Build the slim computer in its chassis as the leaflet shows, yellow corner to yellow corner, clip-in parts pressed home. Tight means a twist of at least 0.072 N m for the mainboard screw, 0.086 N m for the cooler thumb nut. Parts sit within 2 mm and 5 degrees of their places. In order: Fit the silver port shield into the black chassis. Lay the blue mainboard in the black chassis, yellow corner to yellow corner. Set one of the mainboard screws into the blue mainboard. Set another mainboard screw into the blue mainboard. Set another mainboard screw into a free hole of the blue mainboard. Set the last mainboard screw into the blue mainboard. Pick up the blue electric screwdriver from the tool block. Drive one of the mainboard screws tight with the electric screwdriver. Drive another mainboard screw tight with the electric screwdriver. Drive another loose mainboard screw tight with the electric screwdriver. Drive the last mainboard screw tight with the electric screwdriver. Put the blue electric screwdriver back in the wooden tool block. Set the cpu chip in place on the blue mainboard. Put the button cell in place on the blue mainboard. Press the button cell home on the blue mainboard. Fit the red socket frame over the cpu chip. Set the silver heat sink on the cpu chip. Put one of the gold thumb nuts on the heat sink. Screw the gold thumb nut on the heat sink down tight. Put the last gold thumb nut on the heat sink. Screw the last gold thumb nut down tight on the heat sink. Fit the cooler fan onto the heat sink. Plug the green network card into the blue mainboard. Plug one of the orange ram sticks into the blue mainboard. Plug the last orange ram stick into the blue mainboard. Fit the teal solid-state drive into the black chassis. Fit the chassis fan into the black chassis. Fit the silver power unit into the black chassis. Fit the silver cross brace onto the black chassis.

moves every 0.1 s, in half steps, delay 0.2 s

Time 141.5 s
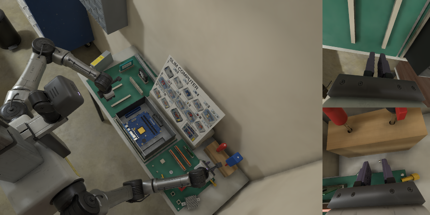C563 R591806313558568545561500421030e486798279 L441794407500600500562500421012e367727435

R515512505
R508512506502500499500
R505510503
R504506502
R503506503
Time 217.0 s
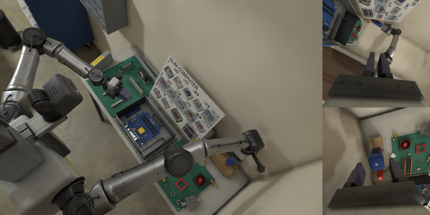C563 R612754314509599487419500442061e529707298 L477740381587523456531406513012e365709434

L464496513540524494500
L449494518556532494500
L450498519554530495500
L464500513541524499500
L478502506524516500500
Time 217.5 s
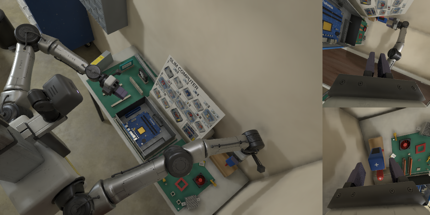C563 R612754314509599487419500442061e529707298 L470739383581531451528405486012e359702433

L480504507524514500500
L469508513535520501500
L456510517548528503500
L446516520558536508500e479452481
L450518519553534509500e481470487
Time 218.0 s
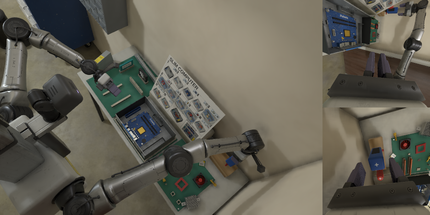C563 R612754314509599487419500442061e529707298 L462740386572547449522414453012e355691430

L462516517542528509500e486488493
L472514511531520508500e490498498
L480512507522514507500e493506501
R500500500 L474516510526518509500e494512502
L462528517540530516500e494518505
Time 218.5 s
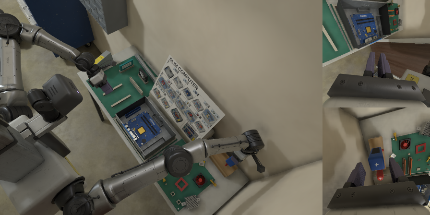C563 R612754314509599487419500442061e529707298 L451744390556571457509443419012e350685427

L449540523549538523500e499524508
L443550526552542529500e506526510
L440556528550544533500e518516508
L439560527548546537500e532512506
L446552523540542537500e535510507
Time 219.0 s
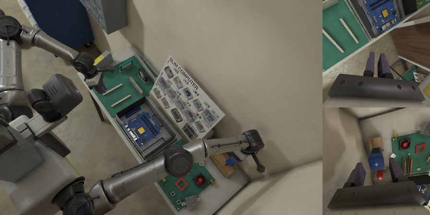C563 R612754314509599487419500442061e529707298 L440752395533591474491475404012e349690429

L458542518530534532500
L475526511518520521500
L488512505508508509500
hold
hold
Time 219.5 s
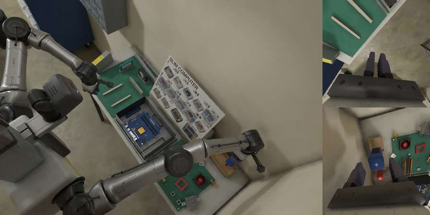C563 R612754314509599487419500442061e529708298 L428764400501600499463500407012e356691430

hold
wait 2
R500522500
R500544500
R500558500
R500558503 L500500500
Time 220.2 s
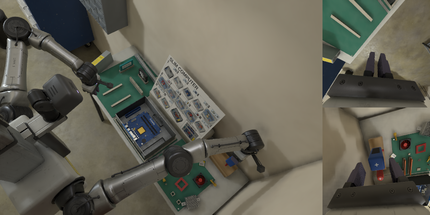C563 R612754314509599487419500442061e529708298 L428765400500600500463500407012e356691430

R500556500500498500500
R500548500
R500528500
hold
hold
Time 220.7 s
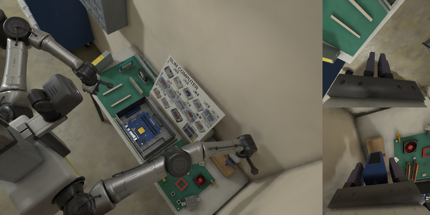C563 R612770314509599487419500441061e529716298 L428765400500600500463500407012e357691430

R500498500500500500460
R500500500500500500460
R500500500500500500460
hold
R500500500500500500460
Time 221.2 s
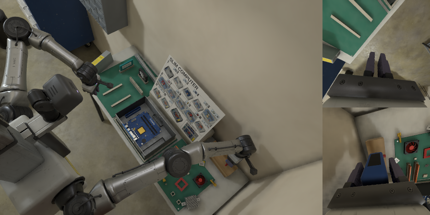C563 R612771314509599487419500441056e529717298 L428765400500600500463500407012e357691430

R500500500500500500460
R500500500500500500490
R500500500500500500490
R500500500500500500490
hold
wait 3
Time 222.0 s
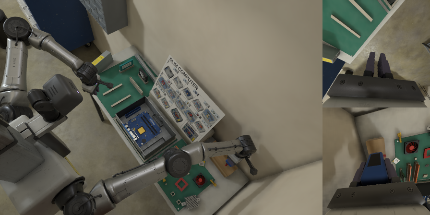C563 R612771314509599488419500441042e529717298 L428765400500600500463500407012e357691430

R500478500
R500454500
R500430500
R501424502
R501430502
R500446500
R499470498
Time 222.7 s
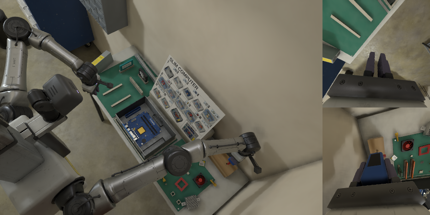C563 R612762314509599488419500441042e529710299 L428765400500600500463500407012e357691430

hold
hold
hold
R503496500 L500498500
R503490500e506492489 L500492500e503490500
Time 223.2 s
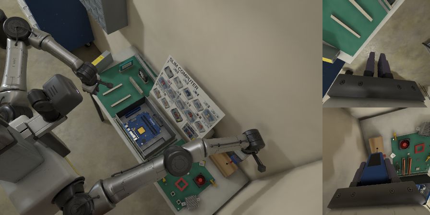C563 R612753314509599487419500441042e529707298 L428765400500600500463500407012e357691430

R502480499e503480492 L502482499e503480500
R500468500e502468499 L503472500e503472500
R500462500e500466500 L501464502e500468500
R500454500e500460497 L501456502e497462500
R500454500e502464496 L500456500e497462500
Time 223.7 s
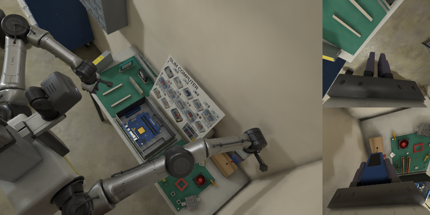C563 R612748314509599487419500441042e529704296 L428760400500600500463500407012e357688430

R500460500e503468497 L500462500e500466500
R501466502500500500500e502468499 L500468500e501468502
R501462502e500460500 L500464500e503462503
R500452500e500454500 L501456502e503456500
R500454500e500456500 L501456502e502458499
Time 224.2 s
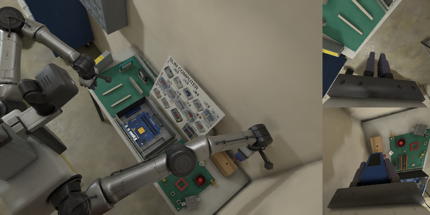C563 R612738314509599487419500441042e529695296 L428750400500600500463500407012e356678430

R500460500e500462500 L500462500e503462500
R500462500e500462500 L499464498e503462500
R501460502e500460500 L502462499e503462500
R501456502e500458500 L503458500e503458500
R500452500e500454500 L501454502e500456500
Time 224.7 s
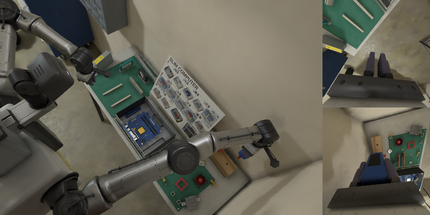C563 R612728314509599487419500441042e529684296 L428740400500600500463500407012e356668430

R500454500e500456500 L500456500e500458500
R500458500e500458500 L500460500e501458502
R500456500e500456500 L500458500e503456500
R500458500e500458500 L500460500e503458500
R500454500e500458500 L500458500e500458500
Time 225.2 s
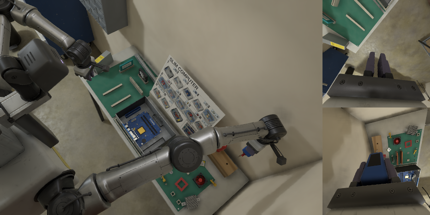C563 R612716314509599487419500441042e529673296 L428728400500600500463500407012e356656430

R500456500e500460500 L500460500e501460502
R500454500e502456499 L500456500e500458500
R500458500e502458499 L501460502e501460502
R502458499e500458500 L502460499e503460500
R500458500e500458500 L502460499e503460500
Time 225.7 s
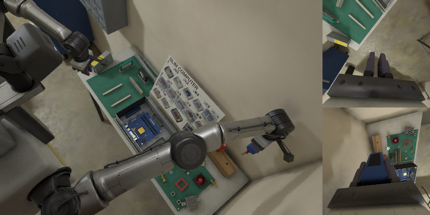C563 R612705314509599487419500441042e529662296 L428717400500600500463500407012e356645430

R501460502e500462500 L500462500e500462500
R500456500e500460500 L501458502e500460500
R500458500e500460500 L500460500e501460502
R501460502e500458500 L500462500e503460500
R500466500e500458503 L500468500e504460502
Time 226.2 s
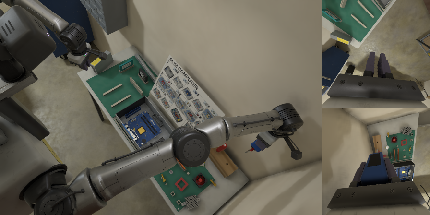C563 R612695314509599487419500441042e529651296 L428707400500600500463500407012e356635430

R500472500e500466503 L501474502e504468502
R500480500e500480503 L500484500e503482500
hold
hold
hold
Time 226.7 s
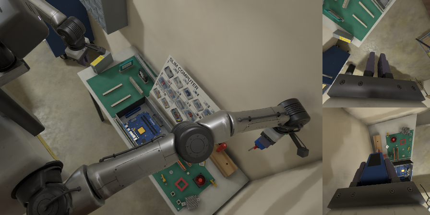C563 R612688314509599487419500441042e529643297 L428700401500600500463500407012e357626430

hold
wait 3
Re500510506
hold
hold
Re503512503
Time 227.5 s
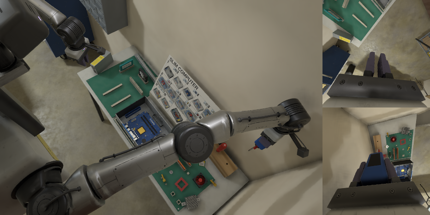C563 R612688314509599488419500441042e529643297 L428700400500600500463500407012e357626430

hold
Re501518504
hold
hold
Re504512499
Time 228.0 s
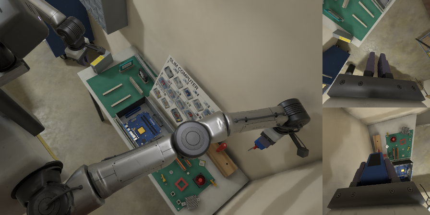C563 R612688314509599487419500441042e529647298 L428700400500600500463500407012e357626430

hold
R500498500e503514497
Re500514497
hold
Re505510493
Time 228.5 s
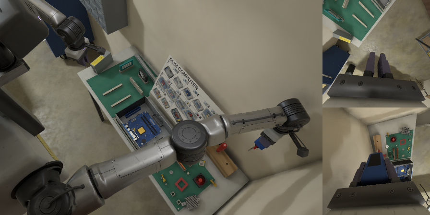C563 R612688314509599487419500441042e529650298 L428700400500600500463500407012e357626430

hold
R502498499e505510490
Re505510490
hold
Re505506490 Le501500502
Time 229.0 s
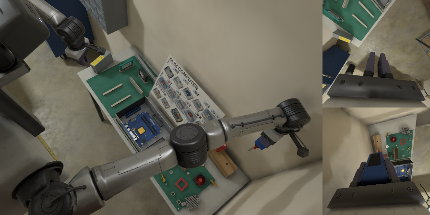C563 R612688314509599487419500441042e530652296 L428700400500600500463500407012e356627430

hold
Re505508488 Le501500502
Re504506489 Le498500501
hold
hold
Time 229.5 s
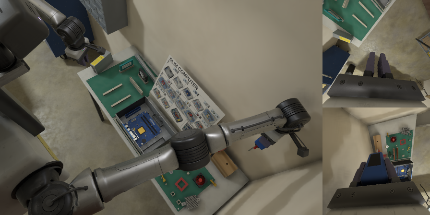C563 R612688314509599487419500441042e531654294 L428700400500600500463500407012e356627430

hold
hold
hold
R493502504500494494500
R484508506499490487500
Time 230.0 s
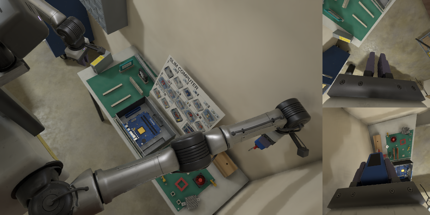C563 R612688314509599487419500441042e532655293 L428700400500600500463500407012e356627430

R475518508498488486500
R477516507500488484500
R470518508500482479500 L503500500
R455528512496476471500
R445536516494474466500
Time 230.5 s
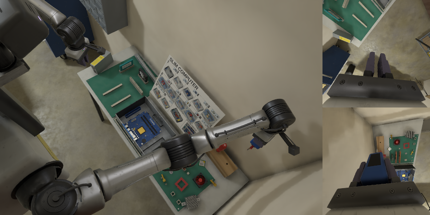C563 R608690315520597489424508435042e526675298 L428700400500600500463500407012e356627430

R438540520491468460500
R426546522489462457500
R413552525487456461500
R408554525484454469500
R409552523480452480500
